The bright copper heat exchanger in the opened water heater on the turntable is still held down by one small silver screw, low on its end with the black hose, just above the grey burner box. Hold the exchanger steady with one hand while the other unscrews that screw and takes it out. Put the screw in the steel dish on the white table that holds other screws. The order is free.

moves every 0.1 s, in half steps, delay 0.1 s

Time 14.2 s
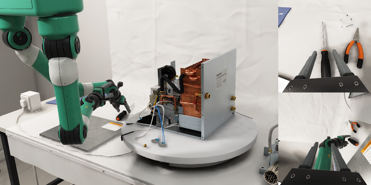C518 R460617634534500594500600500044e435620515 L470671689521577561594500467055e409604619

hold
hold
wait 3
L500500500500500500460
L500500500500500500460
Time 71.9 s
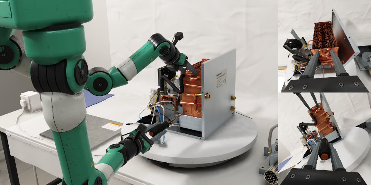C518 R514630537562500579569547446030e457619431 L547587570551557564579500438041e462576518

R505498507405500380500
R505498507405500380500
R505498507405500380500
R505498507404500378500
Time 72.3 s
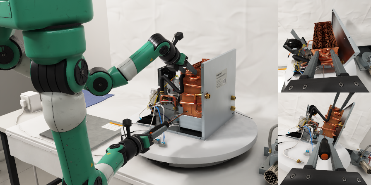C518 R514630537562500579574466442030e457619431 L547587570551557564579500438041e462576518

R505500507404500378500
R503500506409500385500
R503500506433500416500
R503500506460500452500
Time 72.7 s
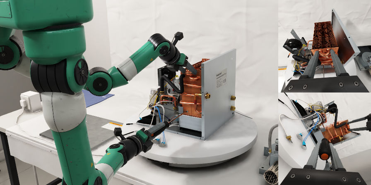C518 R514630537562500578537412470030e457619431 L547587570551557564579500438041e462576518

hold
hold
hold
hold
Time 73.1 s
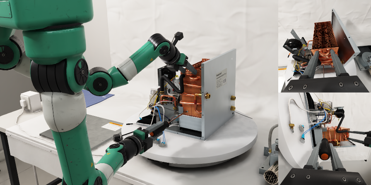C518 R514630537562500578511401491030e457619431 L547587570551557564579500438041e462576518

R500500502
R495500495
R487500488
R484500482503498505500
R488500484530500534500
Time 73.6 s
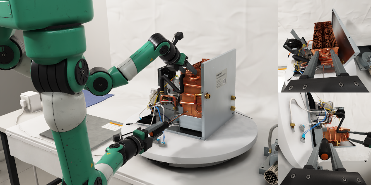C518 R514630537562500578510401492030e457619430 L547587570551558564579500438041e462576518

R495500491557500570500
R498498500579500600500
R500500502589500613500
R500498500591500615500
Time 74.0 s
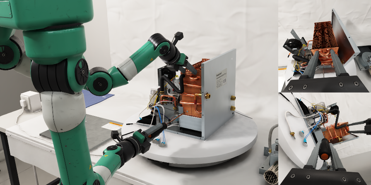C518 R512630534562500579538413470030e456620428 L547587570551558564579500438041e462576518

R500500500593500616500
R500498500591500615500
R500500502593500618500
R500498502591500617500
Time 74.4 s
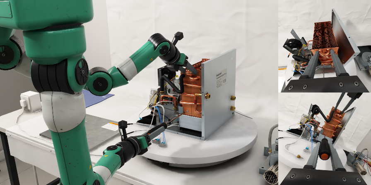C518 R512630534562500579576476440030e456620428 L547587570551558564579500438041e462576518

R500500502593500618500
R502500500593500618500
R502500500593500618500
R502500500591500617500
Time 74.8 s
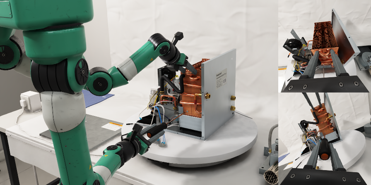C518 R512630534562500579565556449030e456620428 L547587570551558564579500438041e462576518

R500500500591500617500
R500500502591500617500
R500500502593500618500
R500500502593500618500
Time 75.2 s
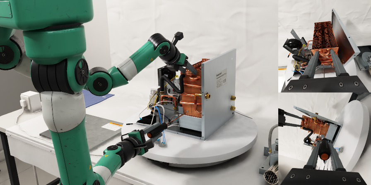C518 R512630534561500579519597485030e456620428 L547587570551558564579500438041e462576518

R500500500593500618500
R500498500591500617500
R500500500591500617500
R500498502591500617500
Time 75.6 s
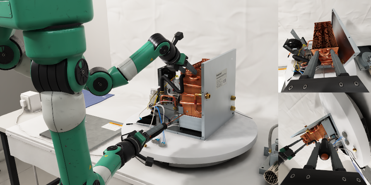C518 R512630534561500579450577539030e456620428 L547587570551558564579500438041e462576518

R500500502591500617500
R502500502593500618500
R502500500593500618500
R502500500593500618500
